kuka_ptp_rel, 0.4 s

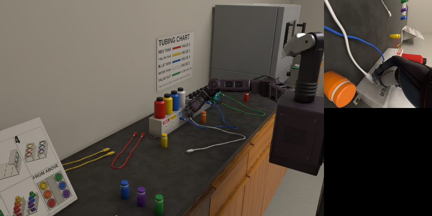R joints 85 56 -91 70 118 -47 -106, 629 -297 54, 64 -13 -76, -1 98 -17, 0, tips 14 38 104, 21 46 106, 5 40 104, -8 34 55, -18 33 50. Torso joints 705. Base. Camera -102 1035 653, 53 -77 -35, -83 -56 1

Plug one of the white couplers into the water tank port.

PTP_REL {A1 -0.87, A2 -2.43, A3 1.06, A4 -4.53, A5 1.03, A6 -1.18, A7 -2.37}
SET_thumb({thumb_x 0.8, thumb_y 8.6, thumb_z -2.8})
SET_index({index_x -0.9, index_y -2.6, index_z -1.2})
SET_middle({middle_x -0.3, middle_y -4.6, middle_z -1.3})
SET_ring({ring_x 0.0, ring_y -0.1, ring_z -1.4})
SET_little({little_x -0.1, little_y -0.1, little_z -1.5})
